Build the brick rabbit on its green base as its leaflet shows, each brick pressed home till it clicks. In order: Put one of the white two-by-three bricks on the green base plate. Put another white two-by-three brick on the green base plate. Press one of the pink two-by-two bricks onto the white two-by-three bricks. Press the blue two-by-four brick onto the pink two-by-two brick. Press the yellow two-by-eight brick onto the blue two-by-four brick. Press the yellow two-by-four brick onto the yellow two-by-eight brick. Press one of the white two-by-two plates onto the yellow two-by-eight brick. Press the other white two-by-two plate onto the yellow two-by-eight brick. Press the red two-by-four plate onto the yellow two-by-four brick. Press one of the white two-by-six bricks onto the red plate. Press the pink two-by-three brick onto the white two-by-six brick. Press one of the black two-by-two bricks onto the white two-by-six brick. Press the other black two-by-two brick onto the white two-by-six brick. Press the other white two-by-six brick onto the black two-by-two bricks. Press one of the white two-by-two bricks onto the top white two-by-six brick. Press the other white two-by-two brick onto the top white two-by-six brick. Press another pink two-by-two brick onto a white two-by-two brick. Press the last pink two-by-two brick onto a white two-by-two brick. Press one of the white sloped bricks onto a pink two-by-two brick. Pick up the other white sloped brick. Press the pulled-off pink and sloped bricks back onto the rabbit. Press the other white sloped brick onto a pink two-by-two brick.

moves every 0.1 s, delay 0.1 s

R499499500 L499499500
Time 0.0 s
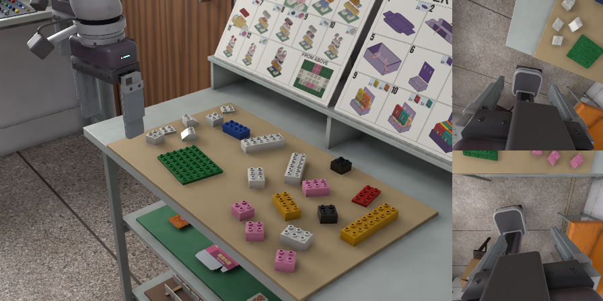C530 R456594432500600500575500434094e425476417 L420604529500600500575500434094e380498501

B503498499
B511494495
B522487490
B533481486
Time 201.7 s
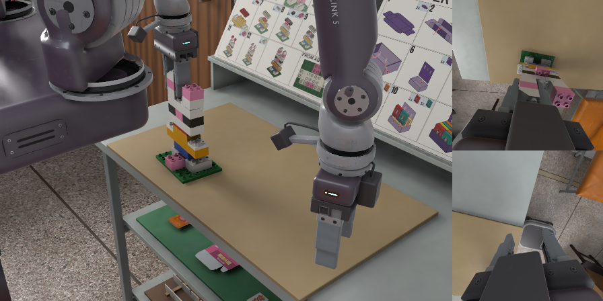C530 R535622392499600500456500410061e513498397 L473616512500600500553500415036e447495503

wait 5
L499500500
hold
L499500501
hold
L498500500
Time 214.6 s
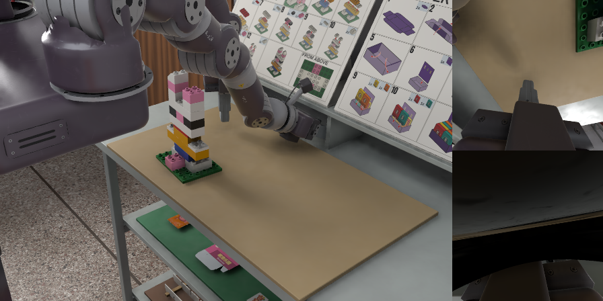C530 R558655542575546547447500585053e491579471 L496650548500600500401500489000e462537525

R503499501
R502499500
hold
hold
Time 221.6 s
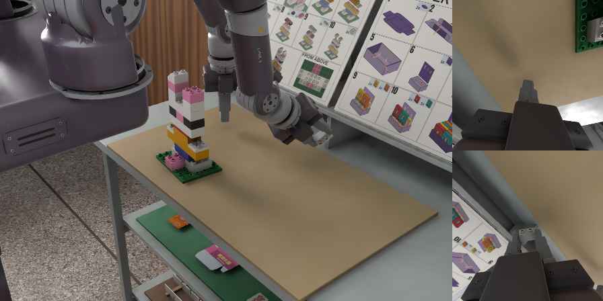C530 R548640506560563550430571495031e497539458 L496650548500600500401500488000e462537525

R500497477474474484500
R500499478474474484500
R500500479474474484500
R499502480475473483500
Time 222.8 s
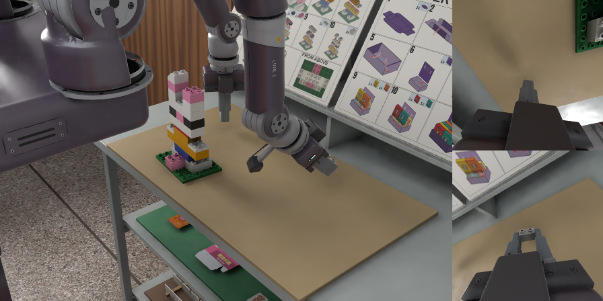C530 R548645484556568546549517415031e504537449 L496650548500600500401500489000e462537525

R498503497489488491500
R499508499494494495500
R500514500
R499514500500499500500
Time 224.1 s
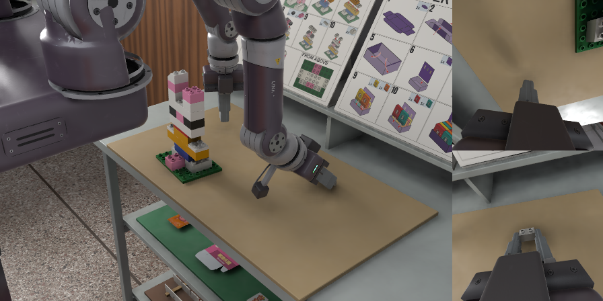C530 R548653484557568546563500422031e505545449 L496650548500600500401500489000e462537525

hold
hold
hold
hold
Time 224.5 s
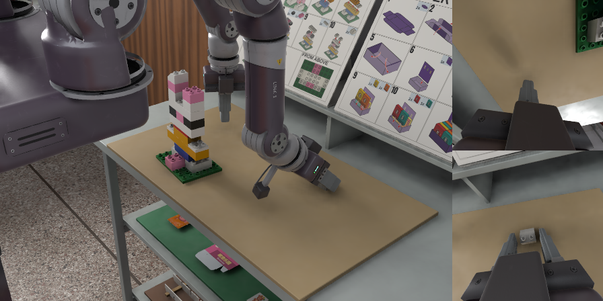C530 R548653484556568546563500422048e505545449 L497651548500600500401500488000e462537525

hold
R499497499
R499494499498500502500
R499491500495500505500
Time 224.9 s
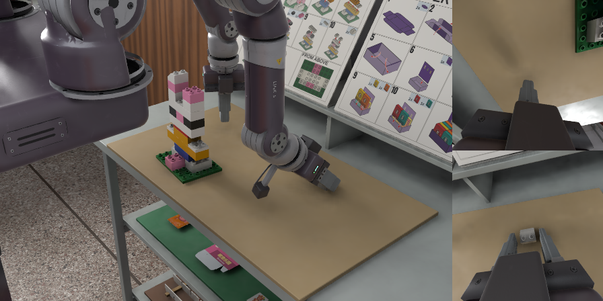C530 R548653484556568546563500422048e505545449 L496650548500600500401500489000e462537525

R500490501492500510500
R501490501490500513500
R501491500488500515500
R500493499487500516500
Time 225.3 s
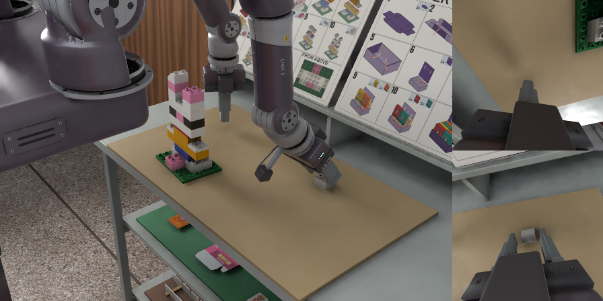C530 R548649484547579539563500422048e506536450 L496650548500600500401500489000e462537525

R500495500487500516500
R501497499487501516500
R500498499487500516500
R500499500488500516500
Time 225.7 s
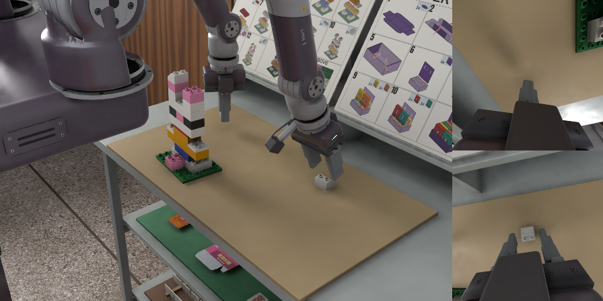C530 R549647484527594522563500422048e509530452 L496650548500600500401500489000e462537525

R500500500489500515500
R500500500490500513500
R500500500491500511500
R499500499494500507500
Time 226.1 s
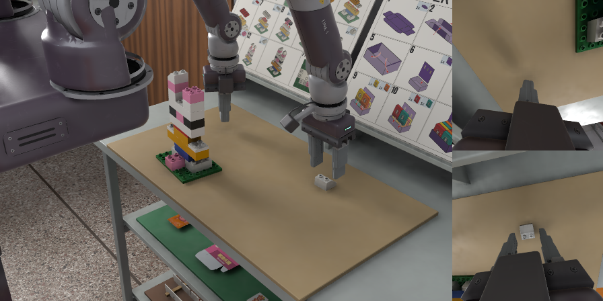C530 R549647484506600506563500422048e513533455 L496650548500600500401500489000e462537525

hold
hold
R499499500500500500500
hold
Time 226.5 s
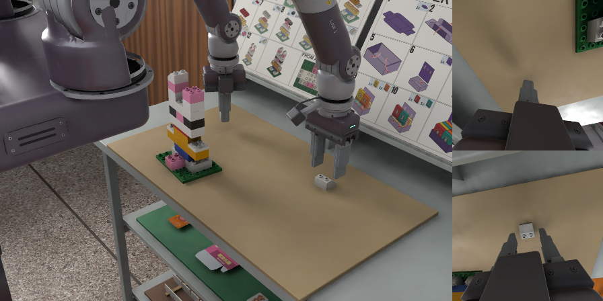C530 R549648484500600500563500422048e514535456 L496650548500600500401500489000e462537525

hold
hold
R499499499
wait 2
R499504500
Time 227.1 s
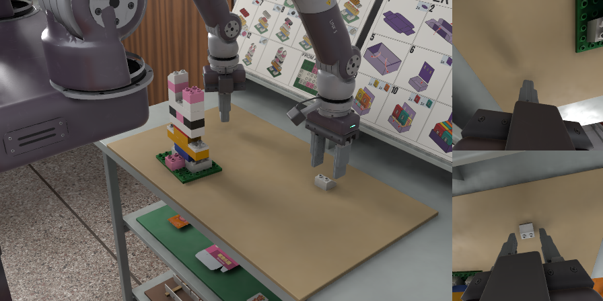C530 R549648484500600500563500422048e515536456 L496650548500600500401500489000e462537525

R498508501500499500500
R498512500
R499514500500499500500
R499511499
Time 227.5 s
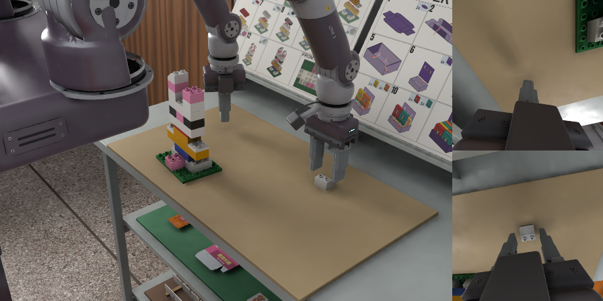C530 R549651484500600500564500423048e515539457 L496650548500600500401500489000e462537525

R499506500
R499502500
hold
hold
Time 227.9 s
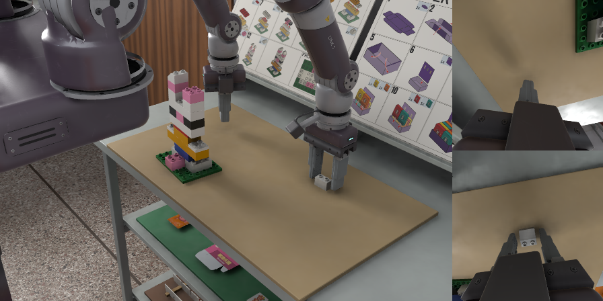C530 R549655484500600500564500423048e515542457 L496650548500600500401500489000e462537525

R499499499500500500460 L500499500500500500540
R499499499500500500460 L500499500500500500540
R500499499500500500460 L499499499500500500540
R500499500500500500490 L499499499500500500521
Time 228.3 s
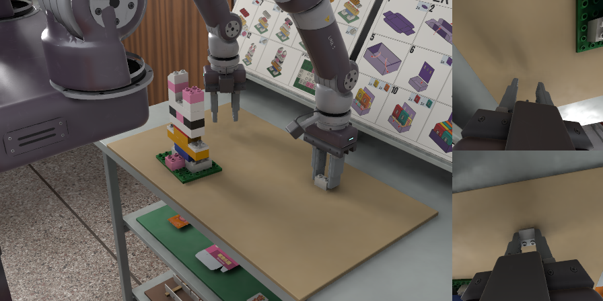C530 R549655484500600500564500423031e515542457 L497650548500600500401500489049e462537525

R499499500500500500490
R498499499500500499490
R498494499500501499500 L494496501500499500500
R498486500500502500500 L485491504500496500500
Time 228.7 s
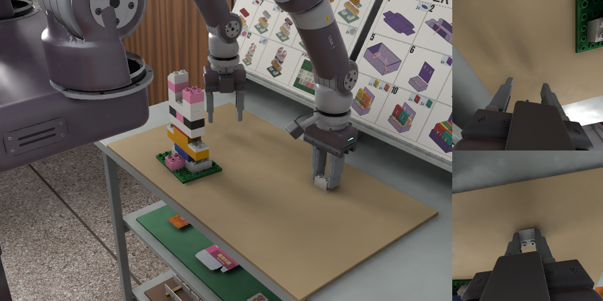C530 R548655484500600500564500423031e515542457 L496650548499600500401499488060e462537525

R494476501500508500500 L474486508500493500500
R486466502500517500500 L465481511500491500500
R477461504500524501500 L459477513500490500500
R468461507500528501500 L456475513500488500500
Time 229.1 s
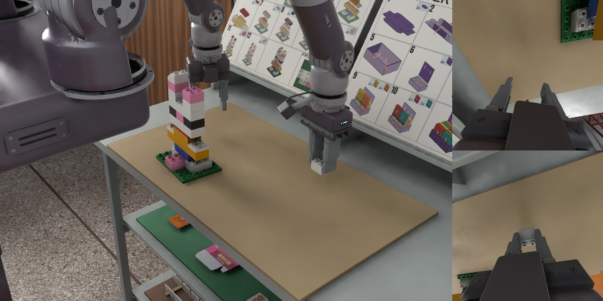C530 R545644485501600500550500413031e513533457 L485644552500600500402500478060e457529528

R462464508500530501500 L458476513500489500500
R458467509500530501500 L463479512500490501500
R456469510500530501500 L470484509500492501500
R456470510500530501500 L479488506500495501500
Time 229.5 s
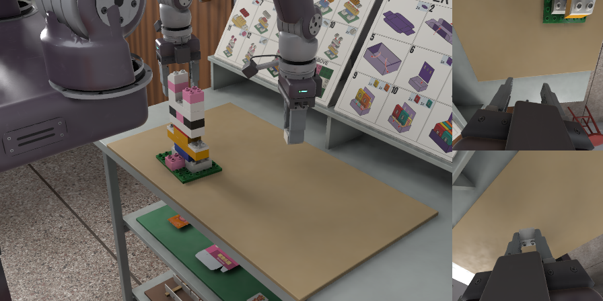C530 R529629489501600501509501400031e503516458 L468635557500600500407500463060e447517533

R456471509500530501500 L487492503500497501500
R456471509500530501500e469476498
R456471509500530501500
R456470509500530502500
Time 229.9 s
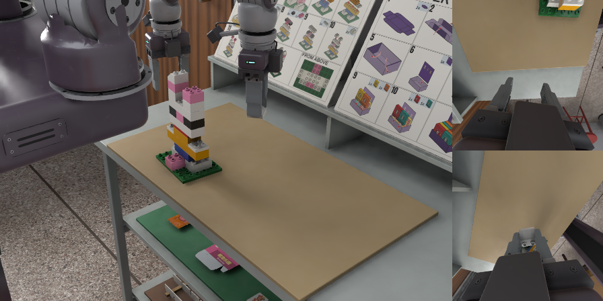C530 R511617493501600501466501406031e490503459 L464633558500600500409500459060e443513534

R457470509500530501500
R456471509500531501500
R457477510500529501500
R460486509500525501500
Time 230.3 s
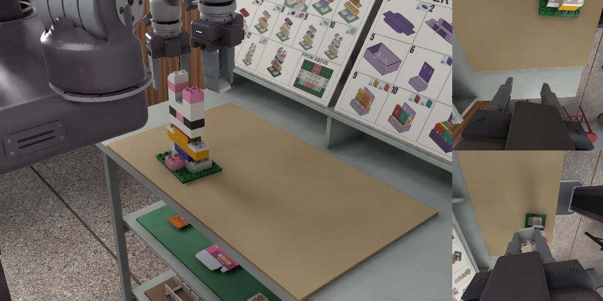C530 R492604497501600501429501430031e477493456 L464633558500600500409499459060e443514534

R469497506500518501500
R482508503500509501500
R492511501
hold
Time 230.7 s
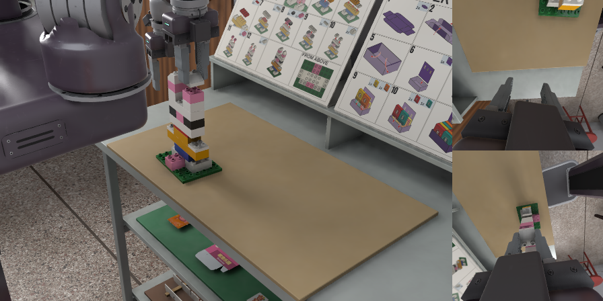C530 R481605499500600500415500447031e470492457 L464633558500600500409499459060e443514534

hold
L499499499
hold
hold
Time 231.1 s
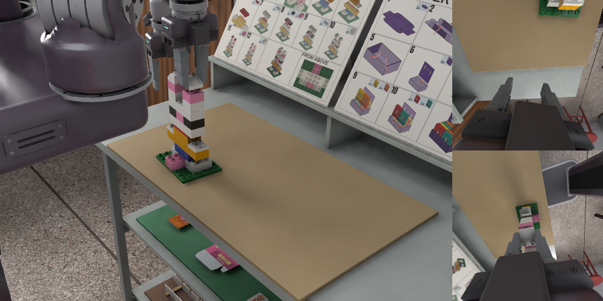C530 R481606499500600500415500447031e470493458 L464633558500600500409499459060e443514534

R500500499
hold
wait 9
R500502499
R501505499
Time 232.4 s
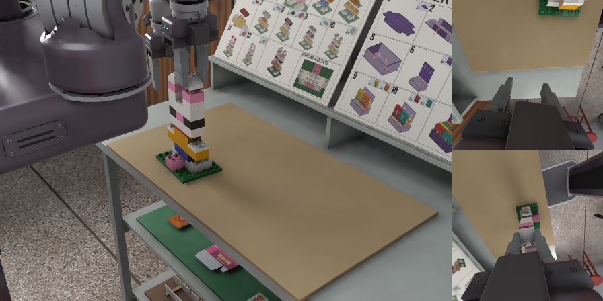C530 R481606500500600500415500447031e470493458 L464633558500600500409499459060e443514534

R500504500
R499501499
R499499498
R500499497
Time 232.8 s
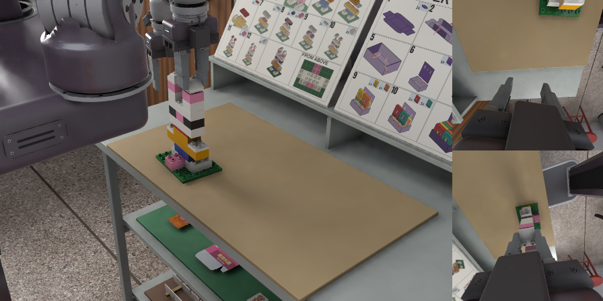C530 R481607500500600500416500447031e471494459 L464633558500600500409499459060e443514534

R501500498
R502500499500500501500
R501503499
R499506499
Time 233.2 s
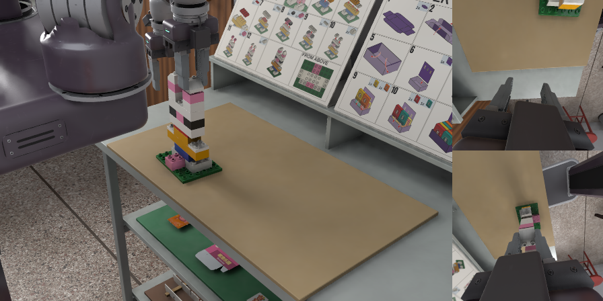C530 R482607500499600500415499447031e471494459 L464633558500600500409500459060e443514534

R499508498
R499507498
R500504498
R500501498
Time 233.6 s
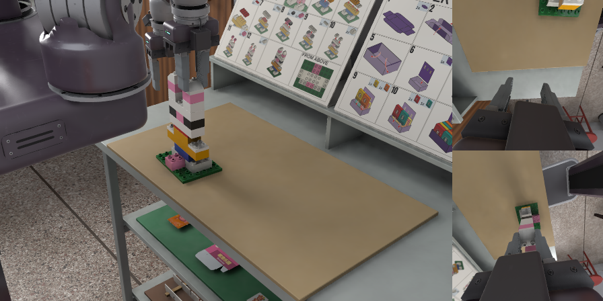C530 R481608500499600500415499447031e471495459 L464633558500600500409500459060e443514534

hold
hold
hold
R499501498500500499527
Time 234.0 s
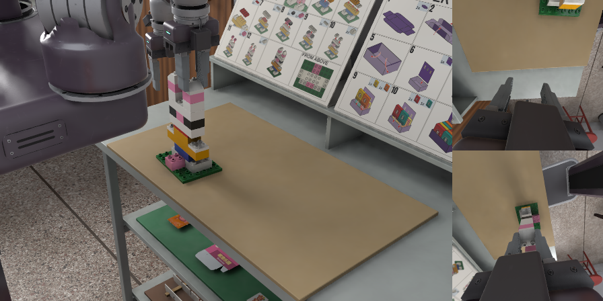C530 R481608500499600500415499447031e471495459 L464633558500600500409499459060e443514534

hold
R500500499
hold
R500498499
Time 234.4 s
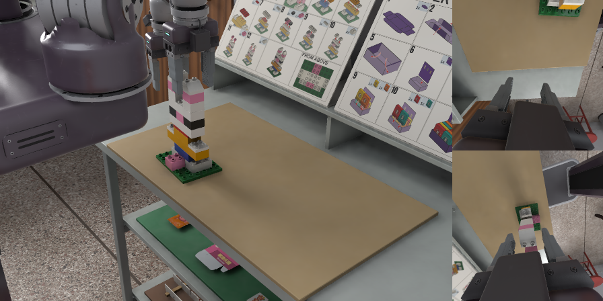C530 R481609500500600500415500447058e471495459 L464633558500600500409499459060e443514534

R500494499
R500488499
R499483498
R501480498
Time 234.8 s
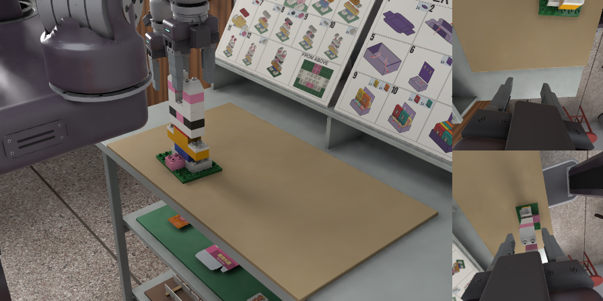C530 R482606500500600500415500447058e471493458 L464633558500600500409499459060e443514534

R509481501
R519485503500501501500
R530492506500504501500
R539498508500508500500
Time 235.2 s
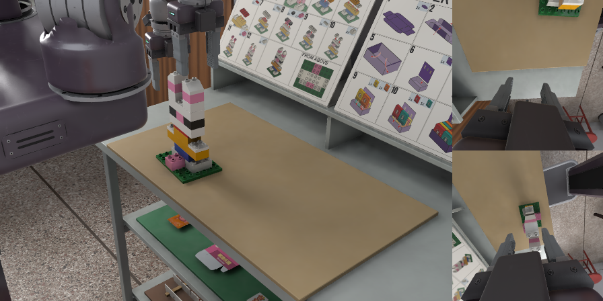C530 R485599500499600500415499447058e472489455 L463633558500600500409500459060e443514534

R544503509500511499500
R544508510500512499500
R538519510500512499500
R530531509500512499500
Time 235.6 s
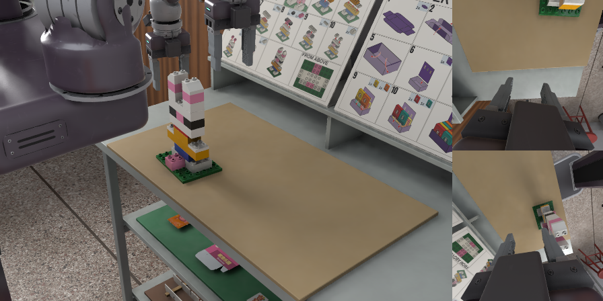C530 R503600505499600500409499460058e481494459 L464633558500600500409500459060e443514534

R521541508500512499500
R513544507501511499500
R508539505501510498500
R506531504501508498500
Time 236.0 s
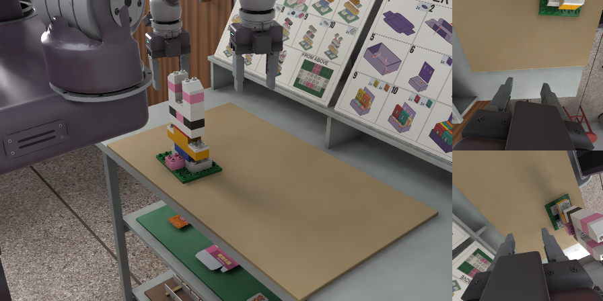C530 R513616509499600500403499476058e489508466 L464633558500600500409500459060e443513534

R504522503501506499500
R502514501
R501507500
R500502499500501500500
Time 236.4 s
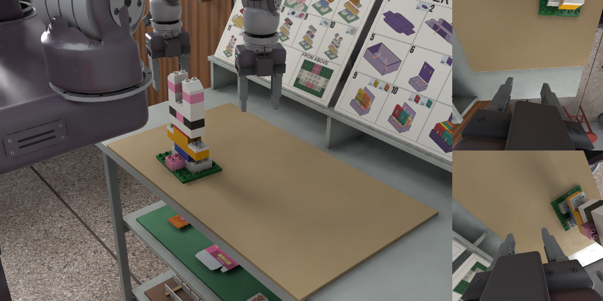C530 R515626511500600500401500485058e492516469 L464633558500600500409500459060e443513534

hold
hold
hold
hold
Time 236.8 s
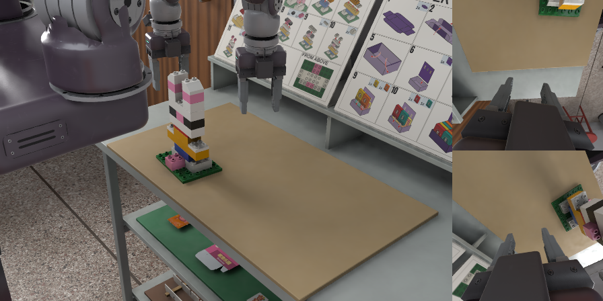C530 R515626511500600500401500486058e492517470 L464633558500600500409499459060e443513534

hold
hold
hold
hold
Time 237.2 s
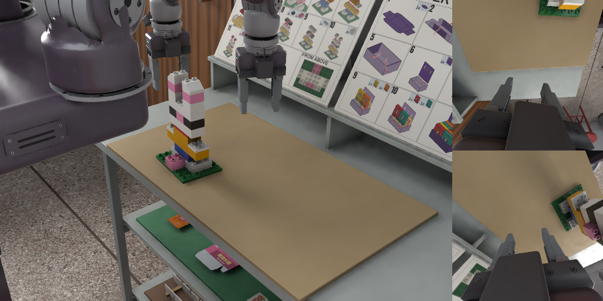C530 R515626511500600500401500485058e492517470 L464633558500600500409499459060e443514534

hold
hold
hold
hold
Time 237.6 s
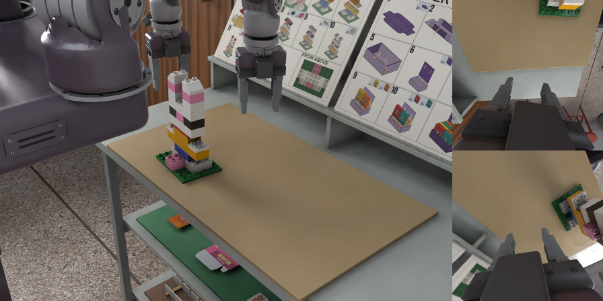C530 R515626511500600500401500485058e492517470 L464633558500600500409499459060e443514534

done
